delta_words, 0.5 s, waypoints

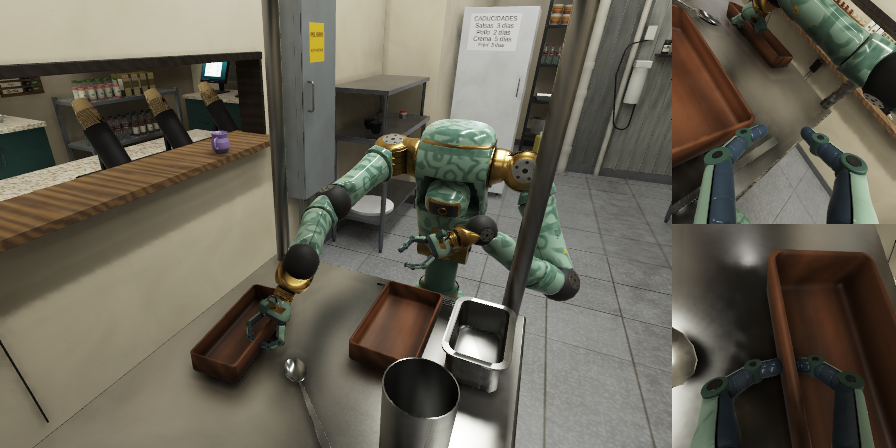R -136 510 545, -45 78 -45, -87 -25 43, 2, tips 0 -6 84, 0 6 85. L 157 440 752, -93 34 -9, -27 -52 81, 26, tips 0 19 96, 0 -18 96. Camera 525, 0 43 90, 100 -1 0

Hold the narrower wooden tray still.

R right 0 tipaway 0 open 25t500482500i500519500 L right 0 tipaway 0 open 1t500500500i500500500
